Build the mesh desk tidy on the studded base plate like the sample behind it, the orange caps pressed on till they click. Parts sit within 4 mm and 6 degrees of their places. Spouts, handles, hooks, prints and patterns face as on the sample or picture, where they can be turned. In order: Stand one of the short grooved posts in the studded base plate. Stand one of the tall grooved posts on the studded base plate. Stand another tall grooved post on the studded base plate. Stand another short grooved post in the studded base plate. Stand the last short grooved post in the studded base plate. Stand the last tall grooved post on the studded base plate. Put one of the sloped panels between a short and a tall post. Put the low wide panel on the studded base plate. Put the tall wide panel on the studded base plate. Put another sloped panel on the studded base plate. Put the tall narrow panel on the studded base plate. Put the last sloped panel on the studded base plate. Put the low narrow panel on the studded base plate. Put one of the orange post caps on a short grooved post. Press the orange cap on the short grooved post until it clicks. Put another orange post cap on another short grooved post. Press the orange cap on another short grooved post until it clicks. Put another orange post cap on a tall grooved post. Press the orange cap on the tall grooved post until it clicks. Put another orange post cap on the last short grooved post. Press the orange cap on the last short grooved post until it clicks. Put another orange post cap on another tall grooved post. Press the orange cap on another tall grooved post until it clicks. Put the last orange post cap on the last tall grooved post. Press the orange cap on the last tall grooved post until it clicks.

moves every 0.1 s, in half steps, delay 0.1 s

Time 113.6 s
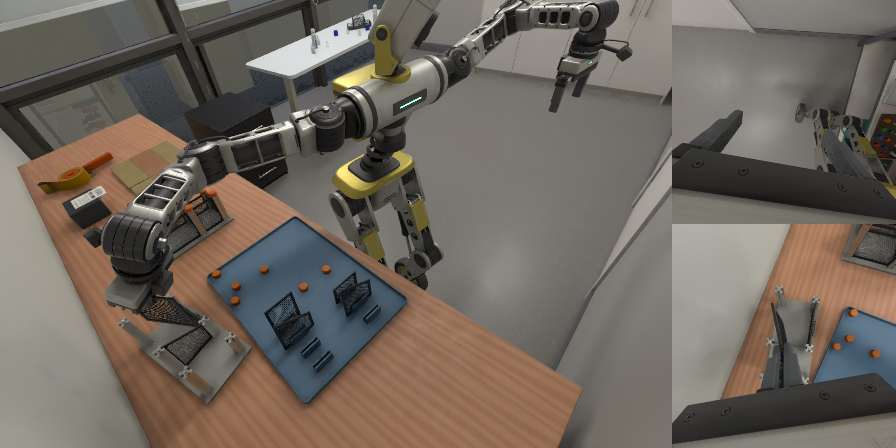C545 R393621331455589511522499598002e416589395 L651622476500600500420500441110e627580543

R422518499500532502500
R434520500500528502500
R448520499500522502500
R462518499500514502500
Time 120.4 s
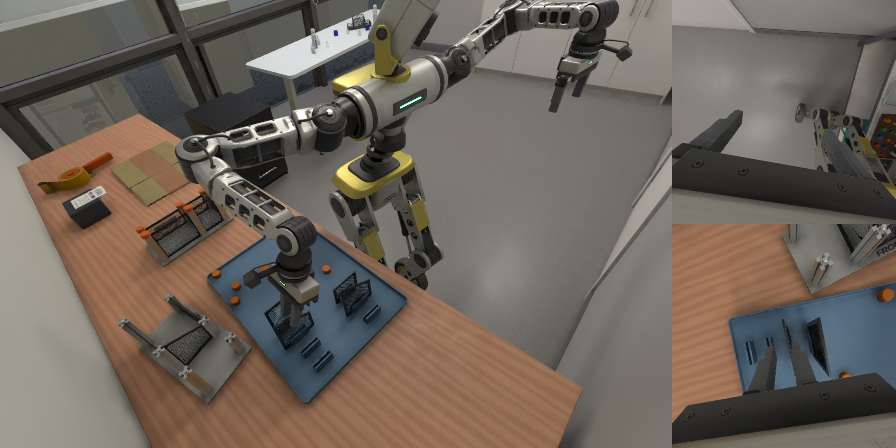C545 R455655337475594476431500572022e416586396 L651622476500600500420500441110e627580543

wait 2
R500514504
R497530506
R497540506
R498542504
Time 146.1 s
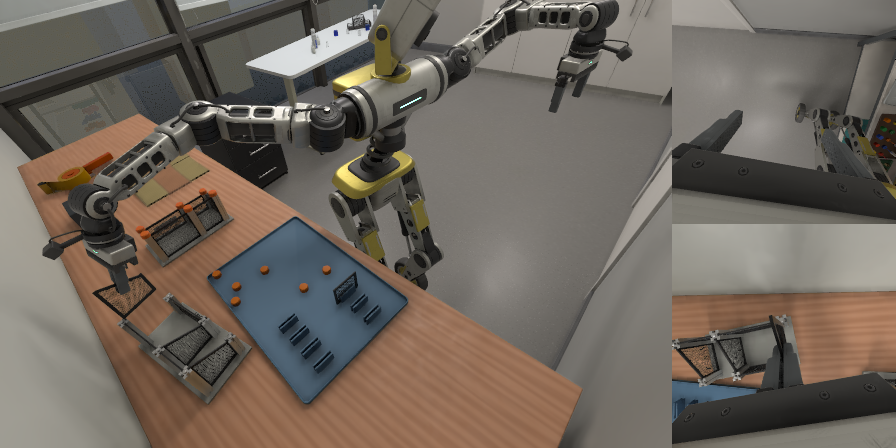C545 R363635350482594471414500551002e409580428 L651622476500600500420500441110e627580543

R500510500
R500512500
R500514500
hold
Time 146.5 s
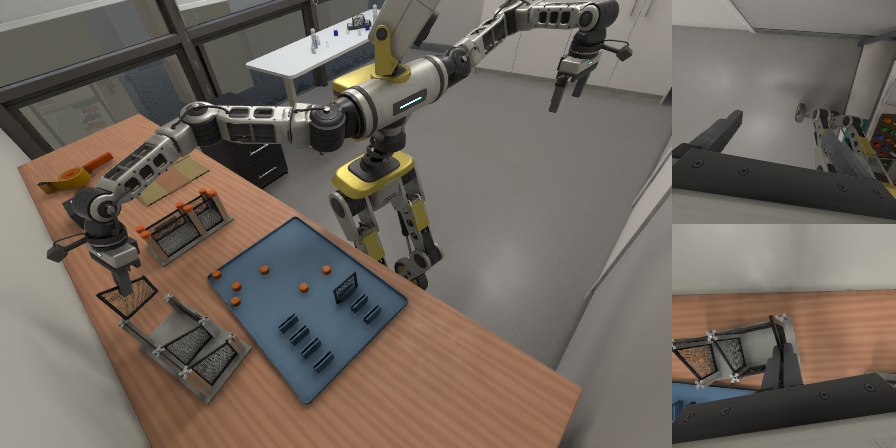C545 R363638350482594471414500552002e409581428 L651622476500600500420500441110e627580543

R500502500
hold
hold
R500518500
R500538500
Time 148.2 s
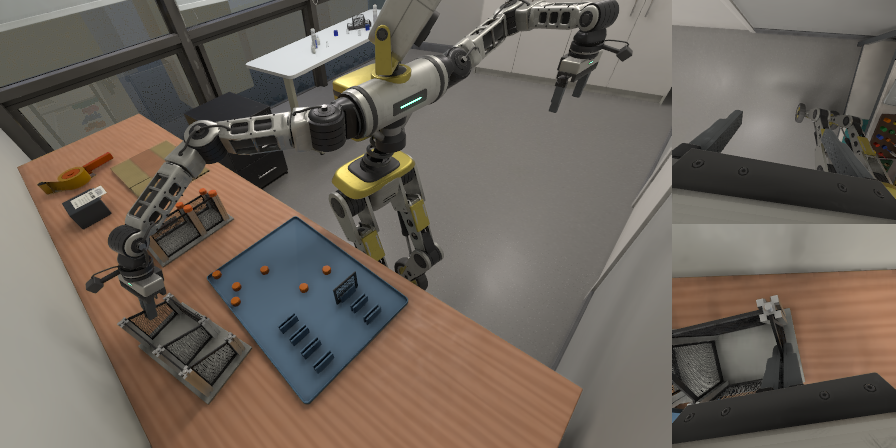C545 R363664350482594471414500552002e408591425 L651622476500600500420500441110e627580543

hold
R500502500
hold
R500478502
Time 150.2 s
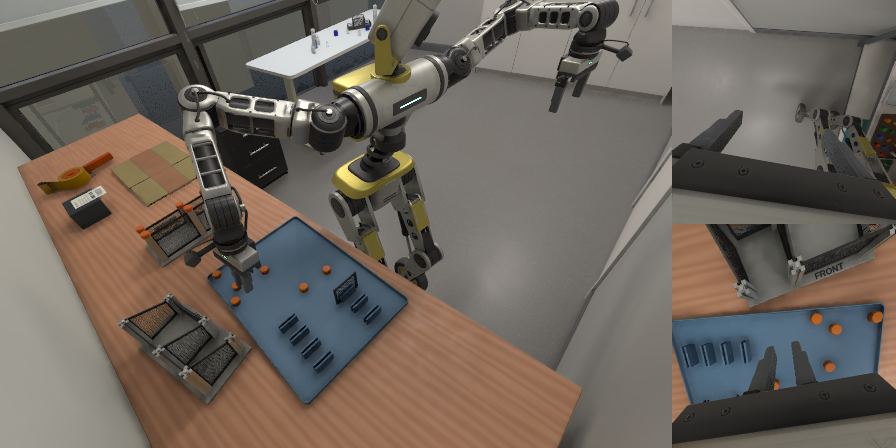C545 R428653359489599488422500563022e411572429 L651622476500600500420500441110e627580543

R605508513507508493500e500512450
R605508515507508493500e503520444
R607508515507506495500e504524436
R607512515507506495500
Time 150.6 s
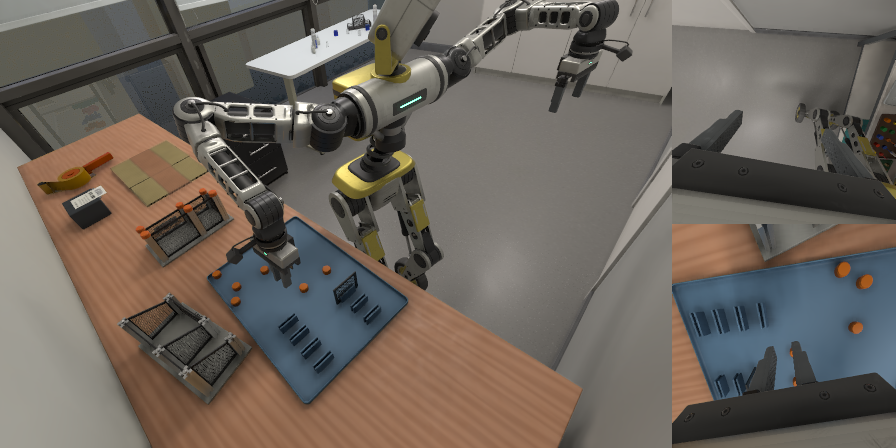C545 R451654362494600493426500567022e411575419 L651622476500600500420500441110e627580543

R605514513507508493500
R599514513507506493500
R589512512507506495500
R573514510505504494500
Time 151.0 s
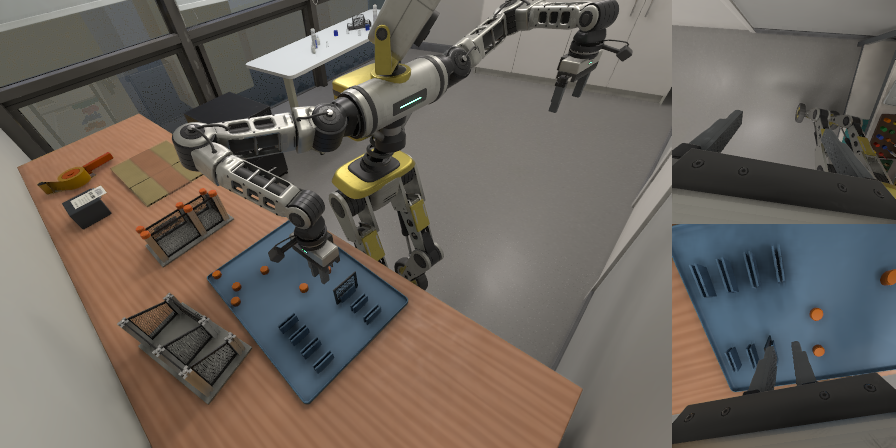C545 R473657365498600498429500570022e414582403 L651622476500600500420500441110e627580543

R556514507502504496500
R536512505502502498500
R518510502502502498500
R508506501
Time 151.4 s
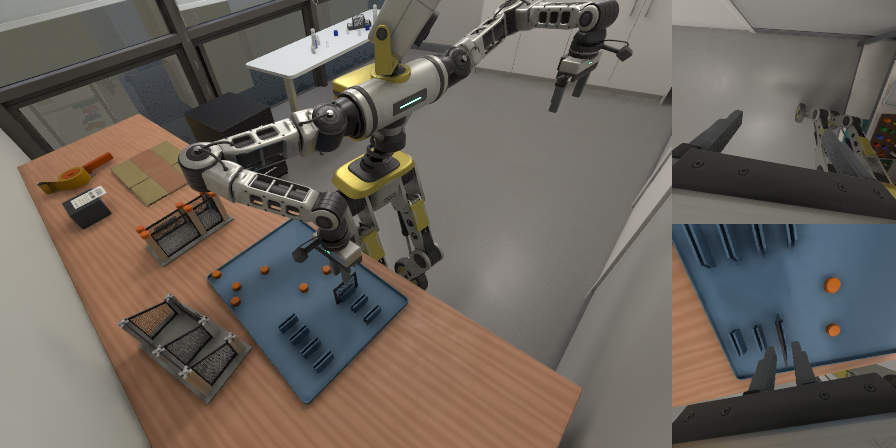C545 R484660366499600500430499572022e418588392 L651622476500600500420500441110e627580543

hold
hold
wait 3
R500514498
R500530498
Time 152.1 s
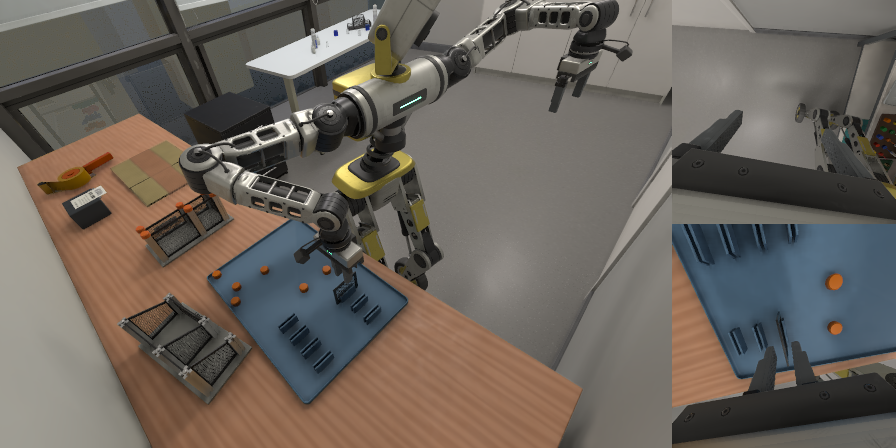C545 R485660366500600501431500572022e419588391 L651622476500600500420500441110e627580543

R500542498498502500500
R500542500
R500534500
R500522500
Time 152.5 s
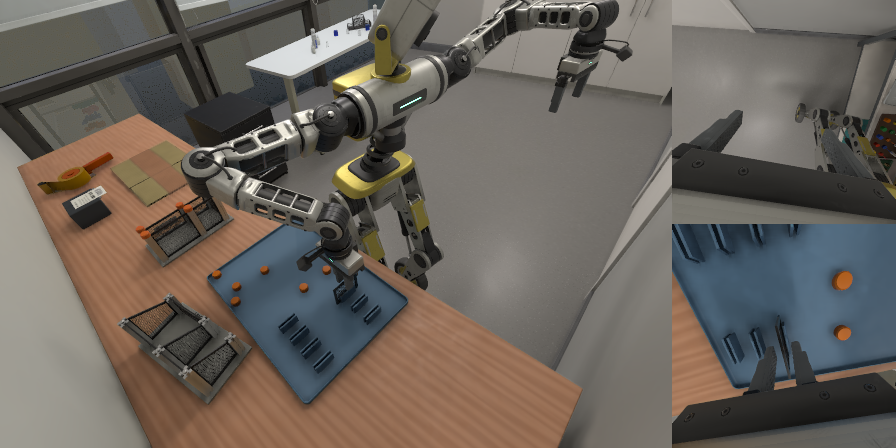C545 R485668366500600500431500573022e420590389 L651622476500600500420500441110e627580543

R500510500
R500504500
hold
R500500500500500500478
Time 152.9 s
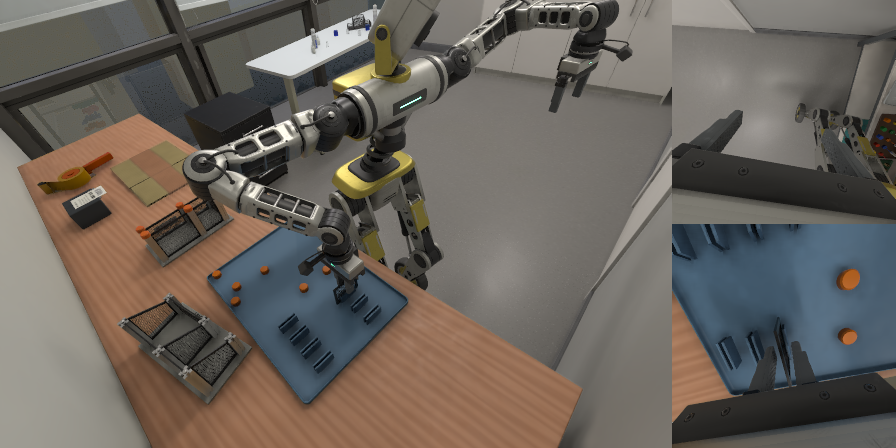C545 R485671366500600500432500573022e421590388 L651622476500600500420500441110e627580543

hold
hold
hold
hold
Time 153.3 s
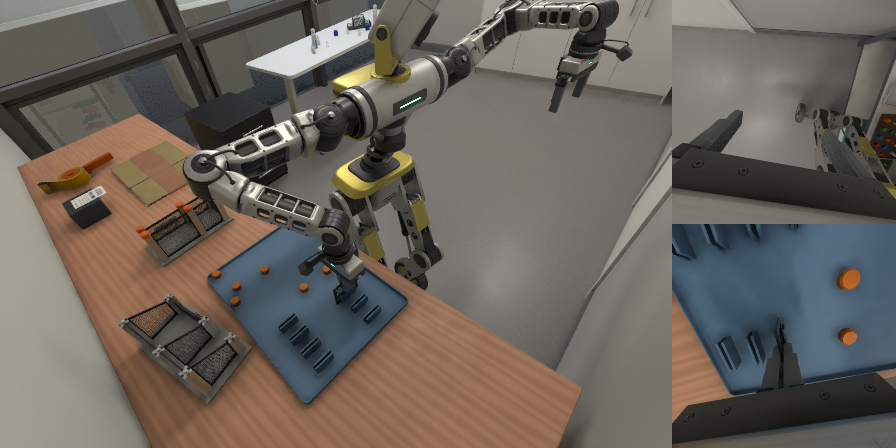C545 R485671366500600500432500573002e421590388 L651622476500600500420500441110e627580543

hold
R500460500
R498426498500502500500
R484430495500508500500
R467456489502516500500
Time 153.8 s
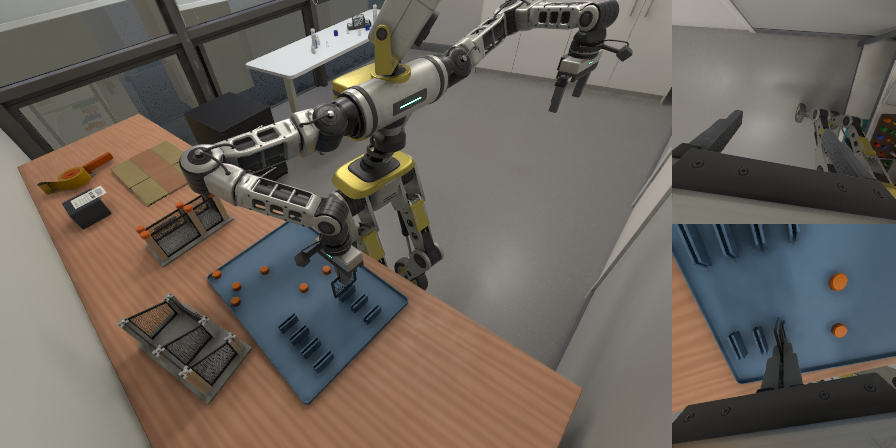C545 R484661366500600499432501574002e419588390 L651622476500600500420500441110e627580543

R449472482502524500500e480482542
R440478477500530500500
R434480474500534500500
R430484474500536500500
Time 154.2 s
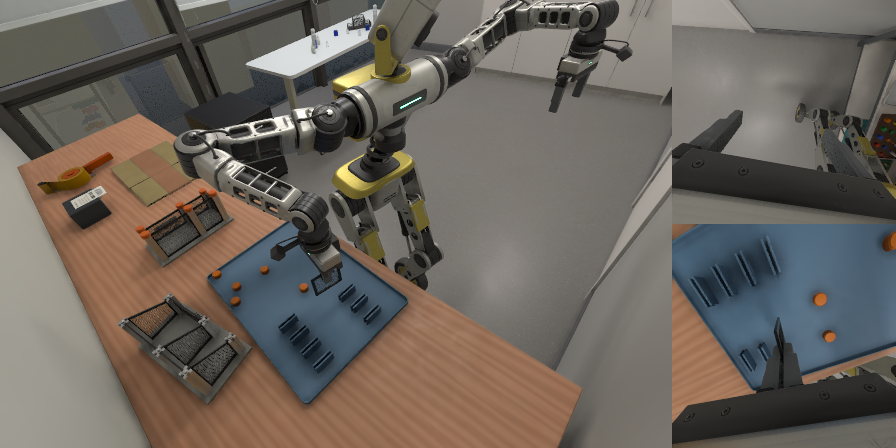C545 R473655362500600500448500585002e415584399 L651622476500600500420500441110e627580543

R428486472500536500500
R428488474500536502500
R428488474500536502500e491492531
R428488472500534502500
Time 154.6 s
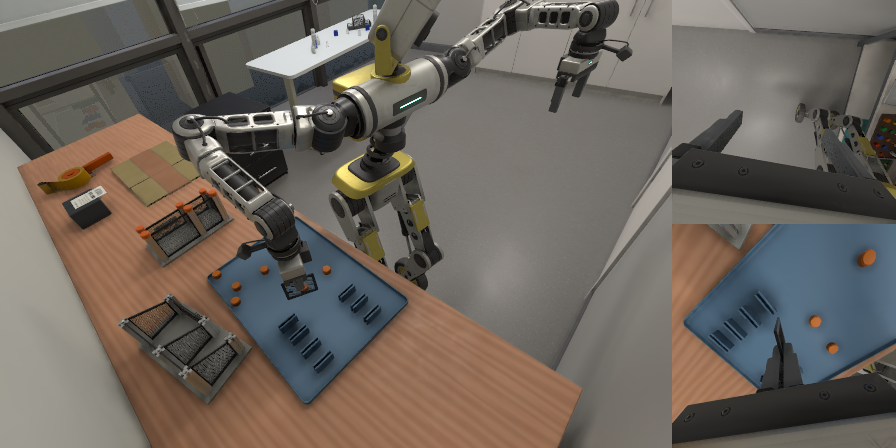C545 R458652356500600500472500596002e412579408 L651622476500600500420500441110e627580543

R428490472500534500500
R428492474500536500500
R428492474500536500500
R428494474500536502500
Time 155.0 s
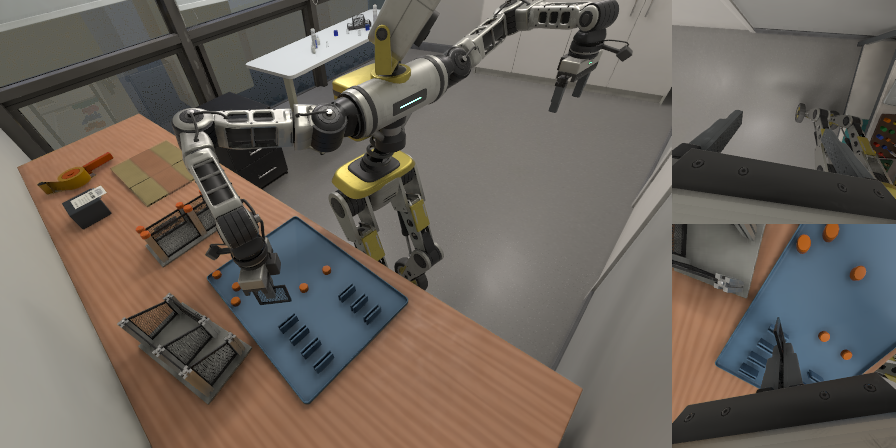C545 R442650350500600500498500600002e411578413 L651622476500600500420500441110e627580543

R428494474500536502500e498504504
R428496474500536500500
R430496472498536500500
R430498474500534502500
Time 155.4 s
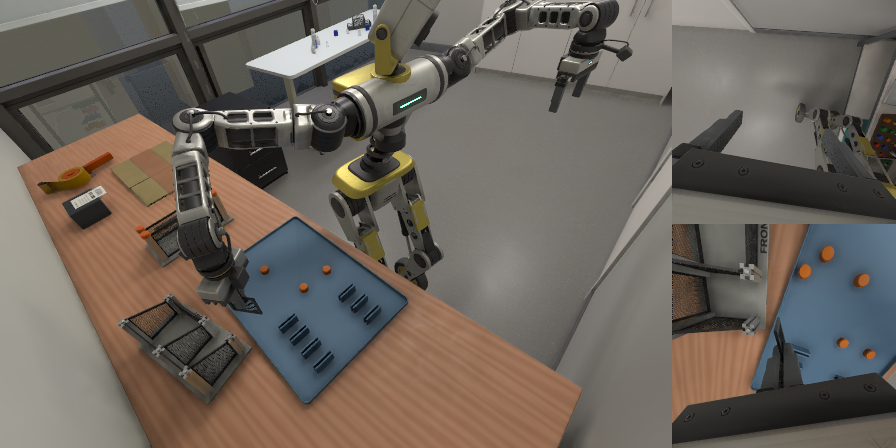C545 R426649344500600500525500597002e411578413 L651622476500600500420500441110e627580543

R436500476500532502500
R446502479500528500500
R457504482498522500500
R467506487500516500500
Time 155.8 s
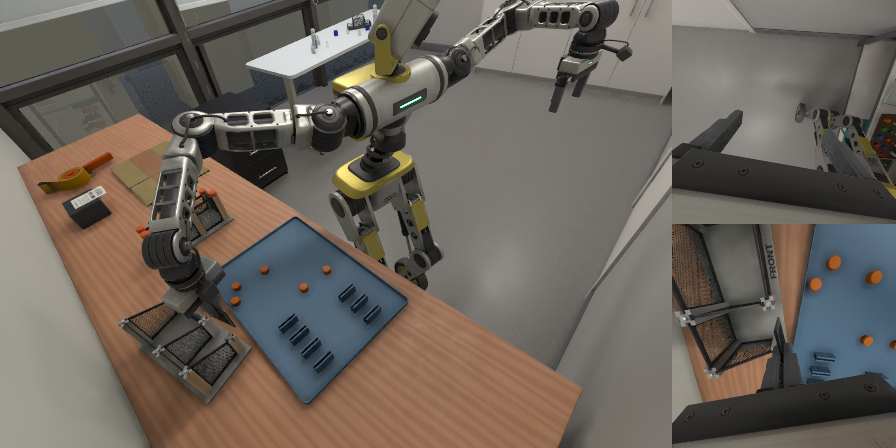C545 R414649340500600500546500589002e412579410 L651622476500600500420500441110e627580543

R481506492500508500500
R490506497500504502500
R496504500
hold
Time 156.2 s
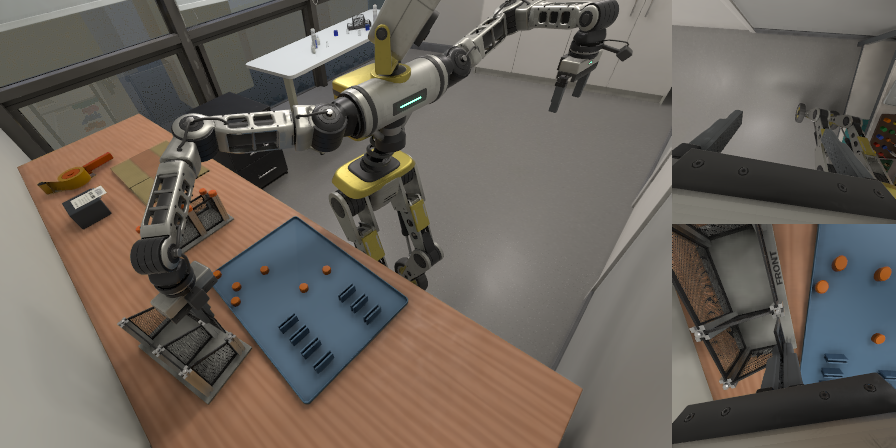C545 R410650338499600500552500586002e412579409 L651622476500600500420500441110e627580543

hold
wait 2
R500504498500500498500
R500508498
R500510498
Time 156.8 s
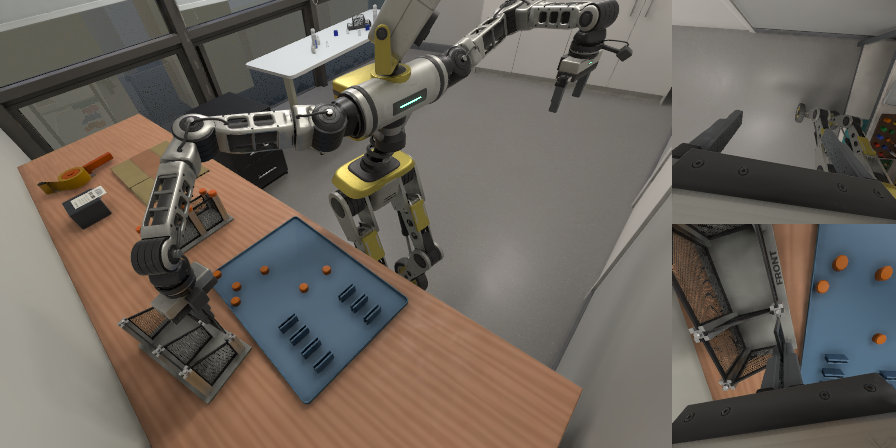C545 R410651338500600500552500586002e412579408 L651622476500600500420500441110e627580543

R500510500
R500510500
R500510500e498510500
R500512500
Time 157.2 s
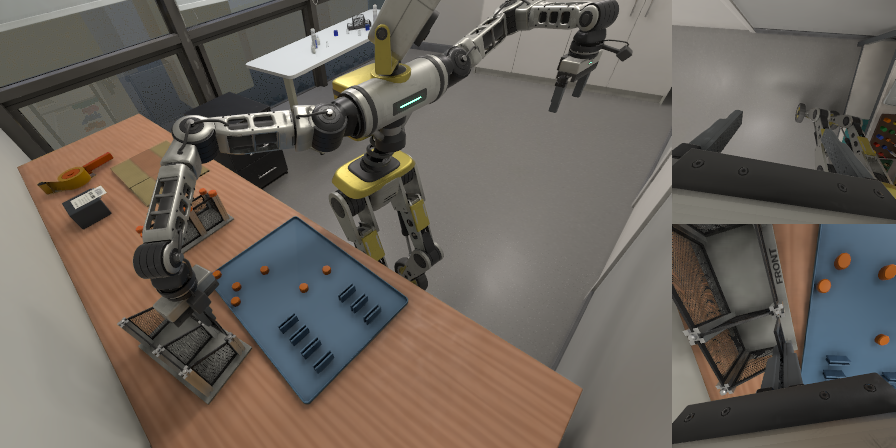C545 R410653338500600500552500586002e412580408 L651622476500600500420500441110e627580543

R500512500
R500508500
hold
hold
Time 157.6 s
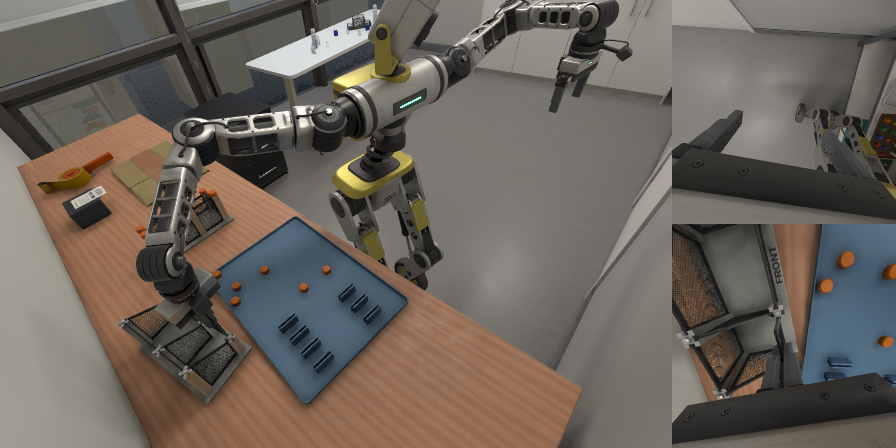C545 R410655338500600500552500586002e412581407 L651622476500600500420500441110e627580543

R500522500
R500542500
R500556500
R500558500
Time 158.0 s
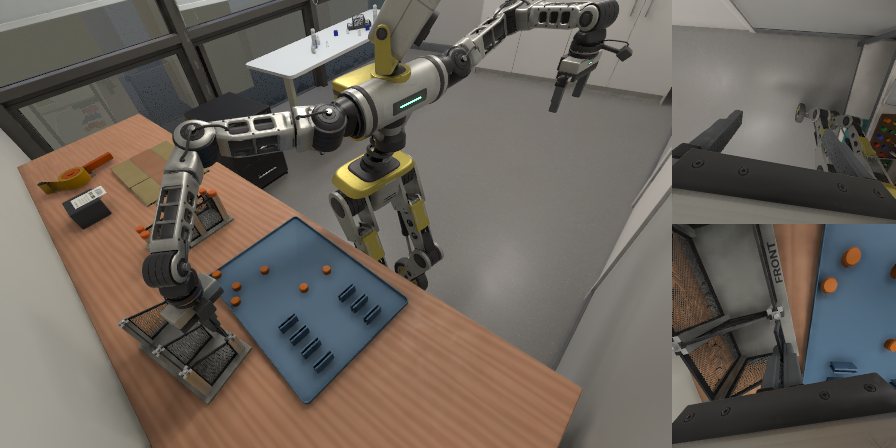C545 R410661338500600500552500586002e412582406 L651622476500600500420500441110e627580543

R500546500
R500530500
R502516500
R500508500
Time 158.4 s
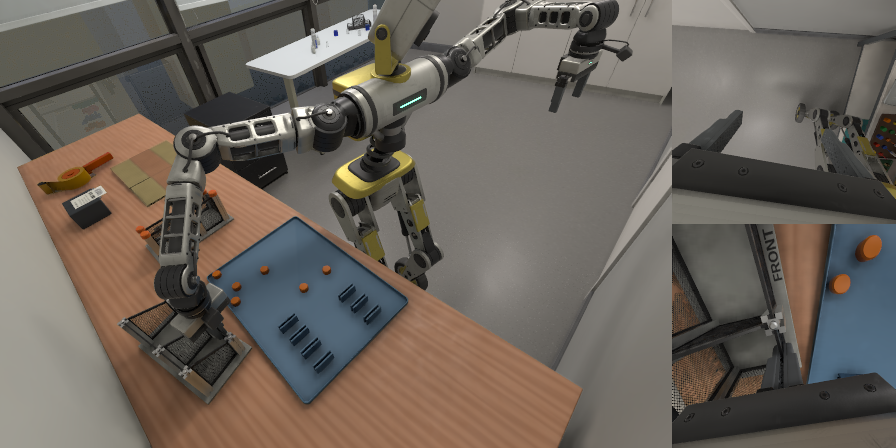C545 R410670338500600500552500586002e413584403 L651622476500600500420500441110e627580543

hold
hold
R500504500500500500520
hold
hold
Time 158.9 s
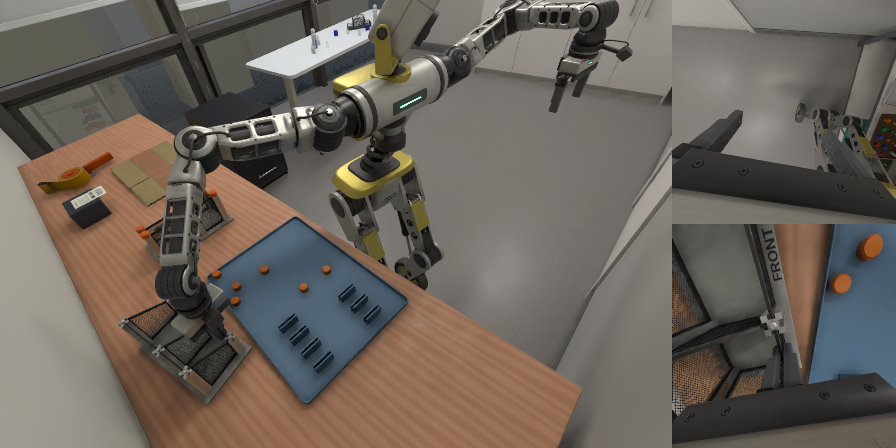C545 R410670338500600500552500586013e413584403 L651622476500600500420500441110e627580543

hold
R500494500500500500520
R500466500
R500440502
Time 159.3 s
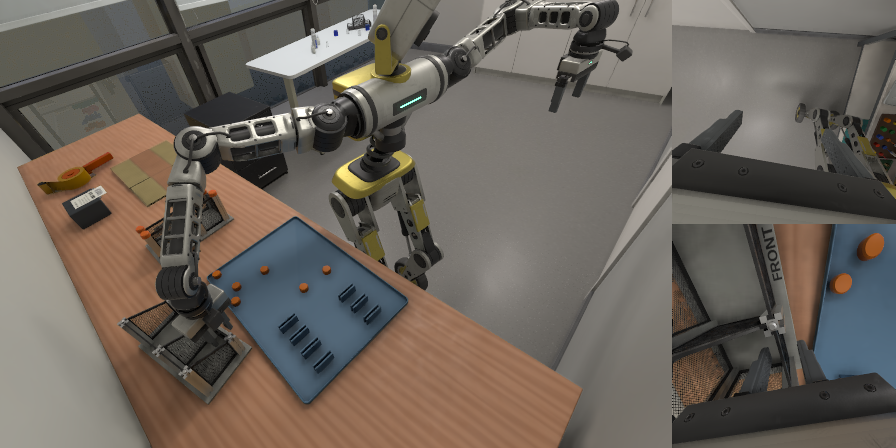C545 R410670338500600500552500586042e413584403 L651622476500600500420500441110e627580543

R496442518502496502500e491486531
R495460536503492506500
R491482555507486513500
R488496573509482517500
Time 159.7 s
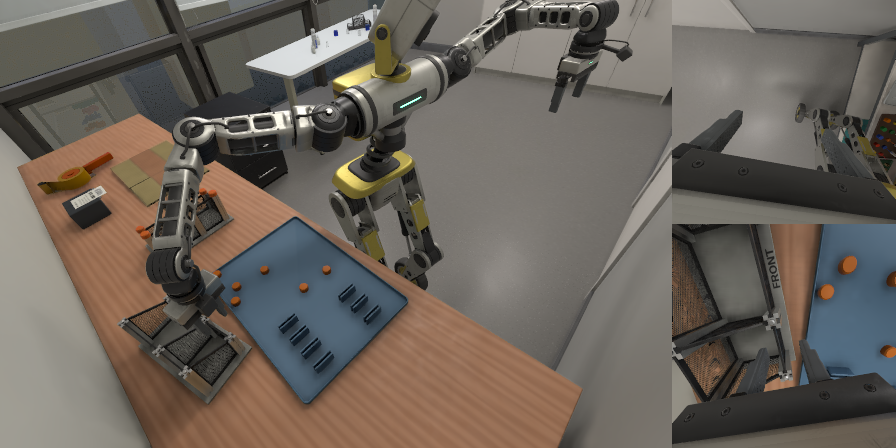C545 R409659342498600501549500587042e412581409 L651622476500600500420500441110e627580543

R487508583508480519500
R484516589508478519500e500470550
R484524589508478519500e502474546
R487526583506480519500e505474539
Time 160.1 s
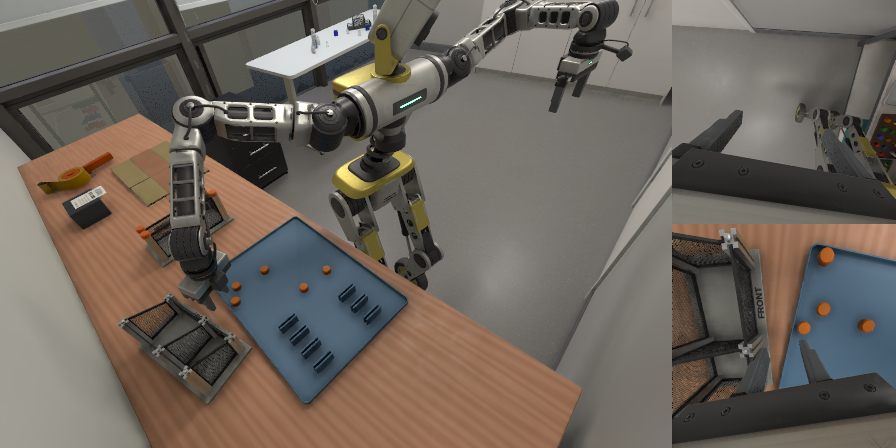C545 R406660359484599506536500593042e411573420 L651622476500600500420500441110e627580543

R488530573506482519500e506474525
R491532561505484514500e505484516
R492530543503490510500e501494508
R496526528501494506500
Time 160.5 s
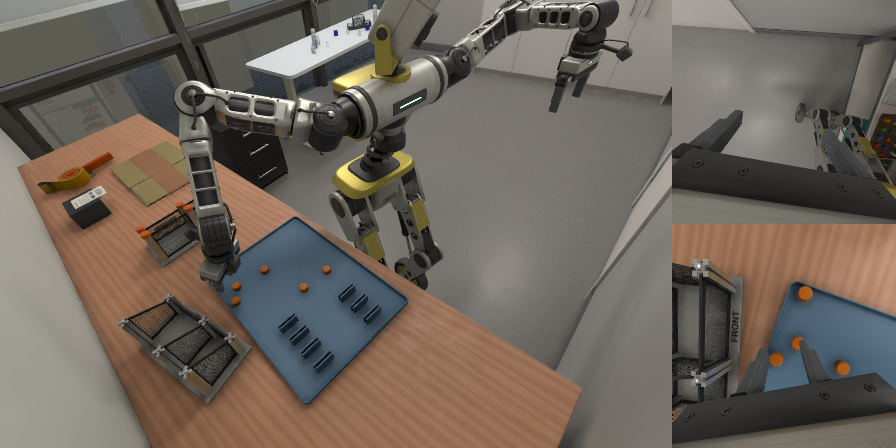C545 R404667375470595507522500597042e412568426 L651622476500600500420500441110e627580543

R499520514502496504500
R499512506
R500506500
hold
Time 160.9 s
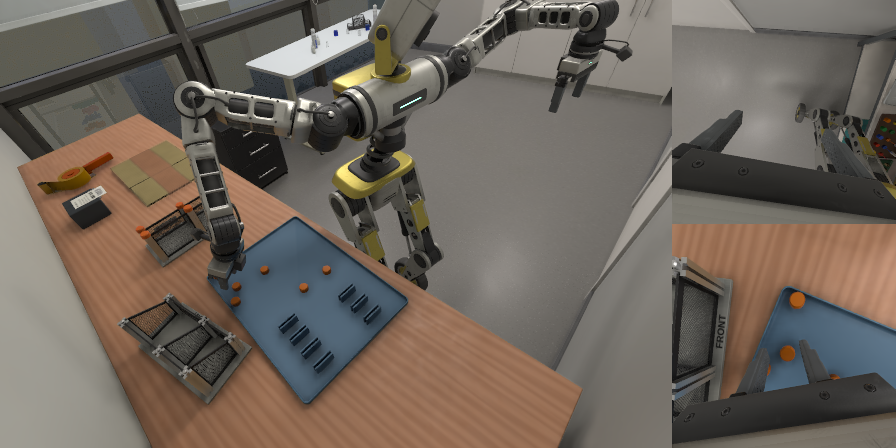C545 R403671379467594507519500598042e412569425 L651622476500600500420500441110e627580543

hold
hold
hold
R502510500500498500500
R502520500
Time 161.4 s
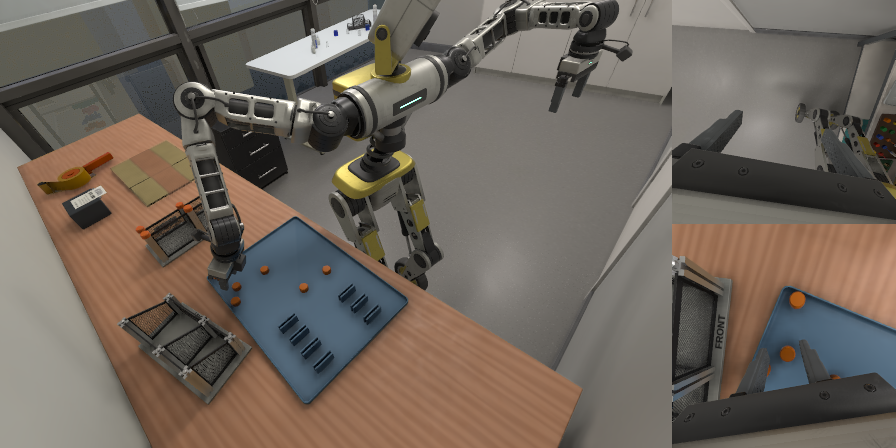C545 R403671378467594507519500598042e412569425 L651622476500600500420500441110e627580543

R502528500500498500500
R502530500
R502524500
R500514500
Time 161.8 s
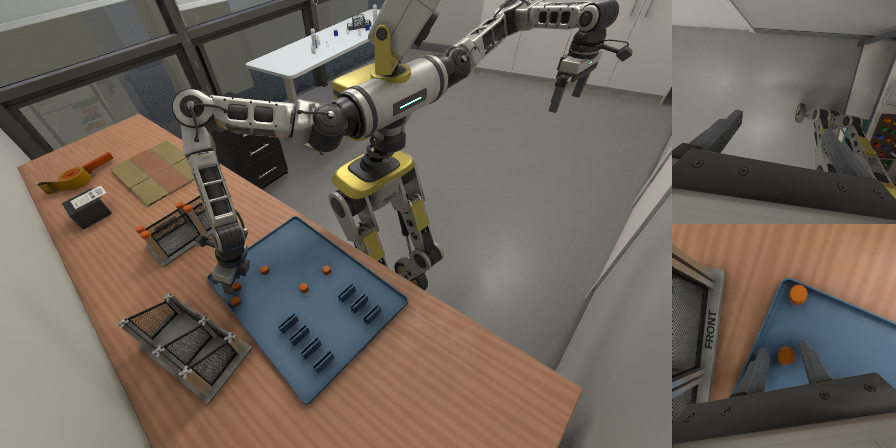C545 R404677379467594506518500598042e412571422 L651622476500600500420500441110e627580543

R500506500
R500502500
hold
R500500500500500500460
R500500500500500500460
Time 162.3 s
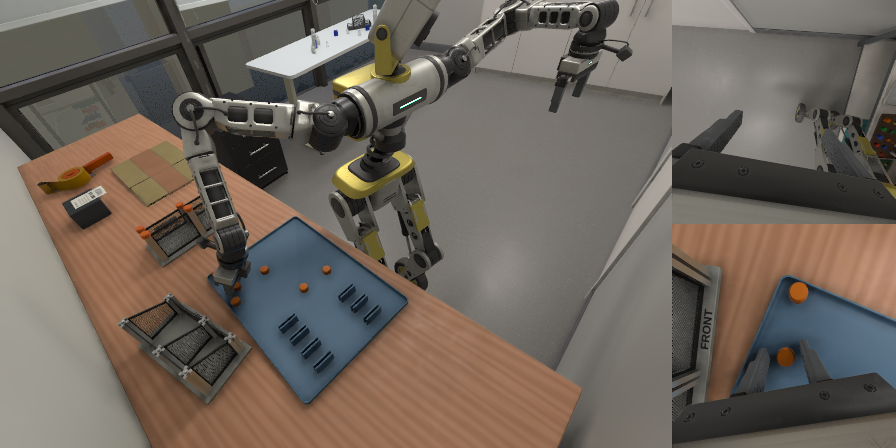C545 R404679379467594506518500598042e411572421 L651622476500600500420500441110e627580543

R500500500500500500466
hold
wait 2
R498484498
R497468494
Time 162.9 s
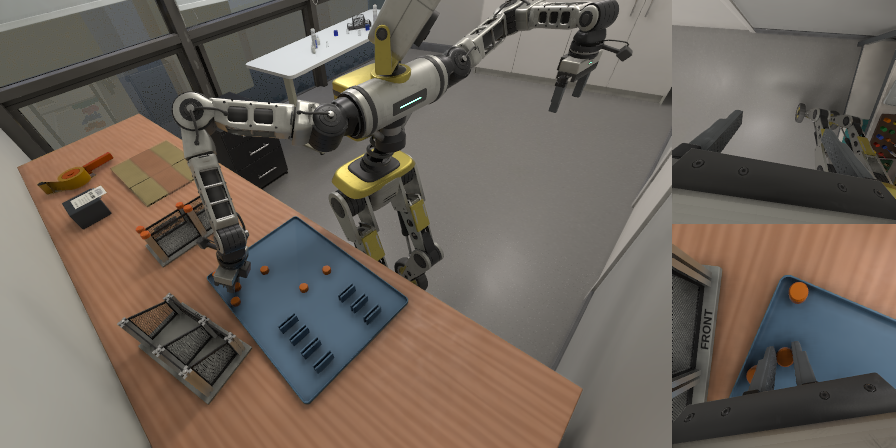C545 R404679378467594506518500598022e411572421 L651622476500600500420500441110e627580543

R492452477500498500500
R487442461500496500500
R479436440500494500500e502496500
R474436425500494500500e499506488
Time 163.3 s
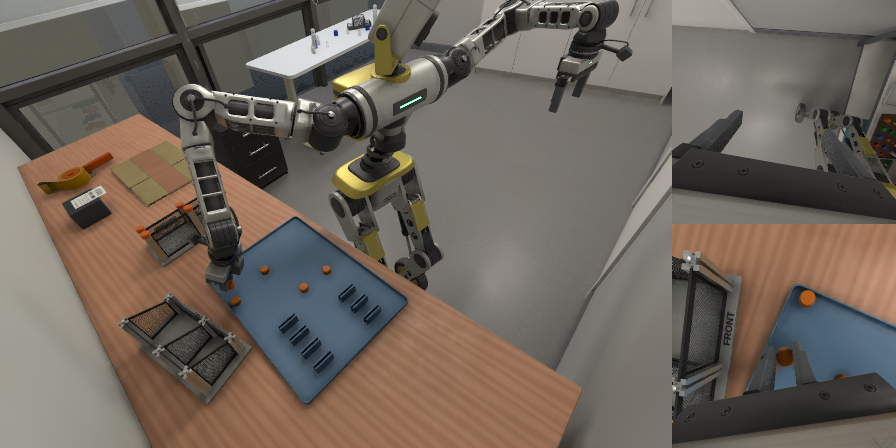C545 R402669374467594506517500599022e412569423 L651622476500600500420500441110e627580543

R471442415500494500500e498512472
R470448411500492500500e499518462
R470452409500492502500
R468454407498494502500
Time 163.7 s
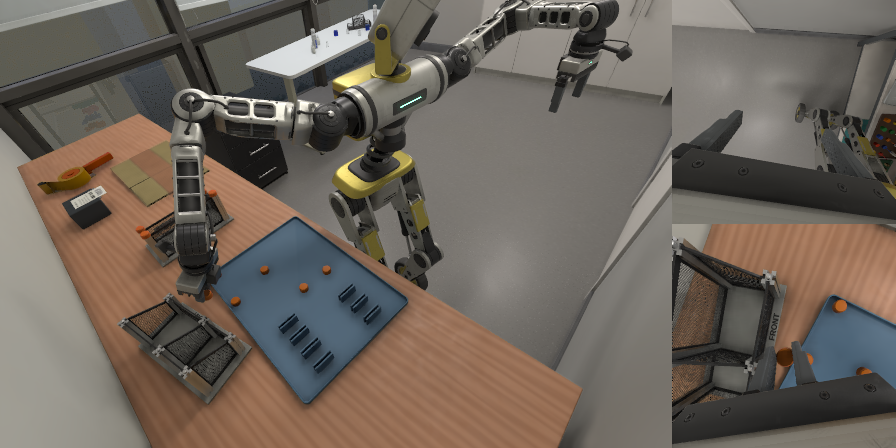C545 R396656357467594504512500599022e412571418 L651622476500600500420500441110e627580543

R468458405498492502500
R468464405500492500500
R470472413500494502500
R473478423498494502500
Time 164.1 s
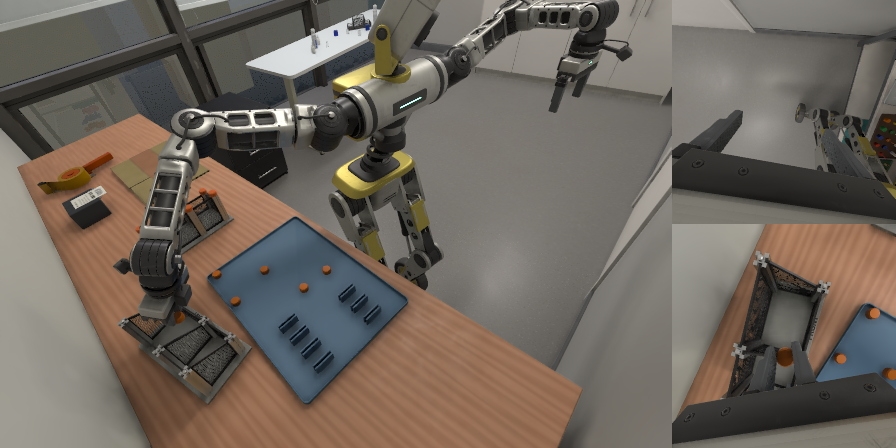C545 R389647336467594502506500600022e414577405 L651622476500600500420500441110e627580543

R477488440498494502500
R484496456
R490502473500498502500
R495506488
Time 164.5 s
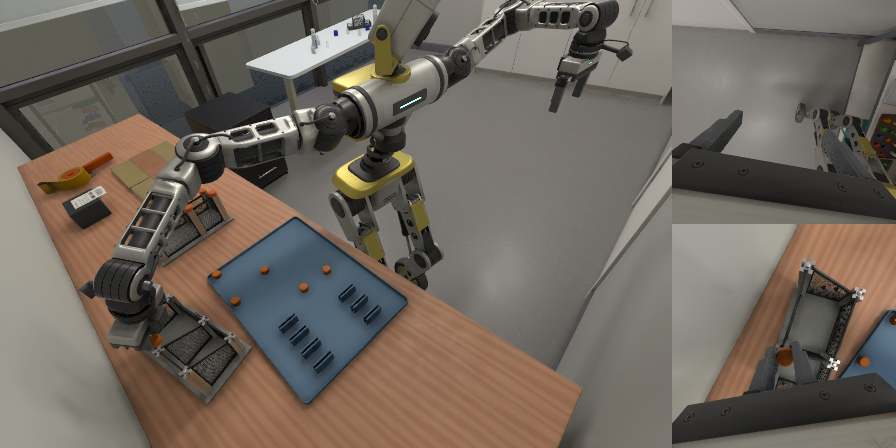C545 R385644323466594501503500600022e418584393 L651622476500600500420500441110e627580543

hold
hold
hold
hold
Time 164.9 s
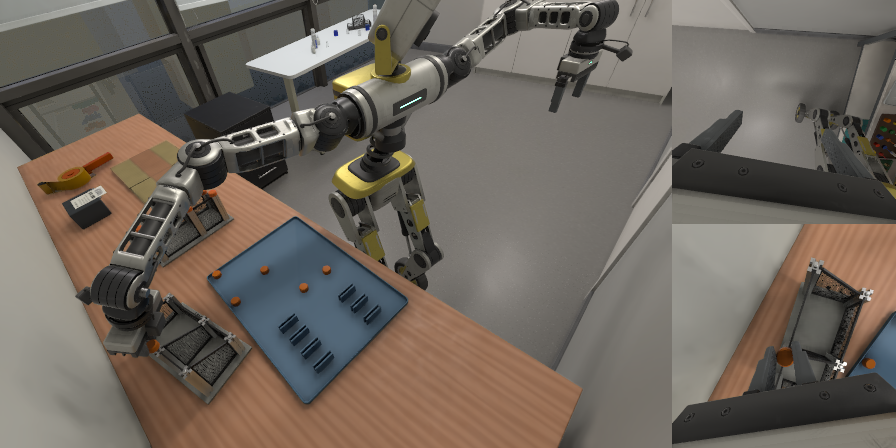C545 R384645321466594501502500600022e419586391 L651622476500600500420500441110e627580543

hold
R498508500
R498514502
R500516502
R500512500
R500510500
